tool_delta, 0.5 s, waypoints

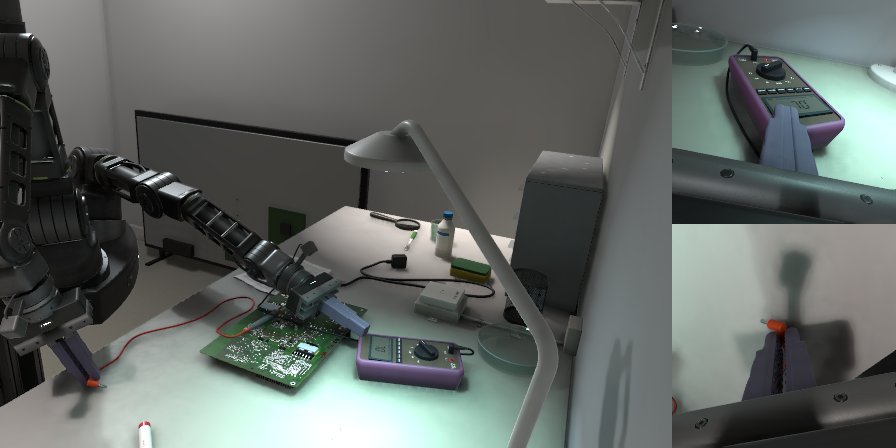R -383 542 721, 31 93 17, -86 35 -36, 6. L 75 507 851, 78 25 -57, -59 0 -81, 0. Camera 566, 2 33 94, 100 -5 0

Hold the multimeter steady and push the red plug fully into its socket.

R500492478500500500494 L494499500500498500501
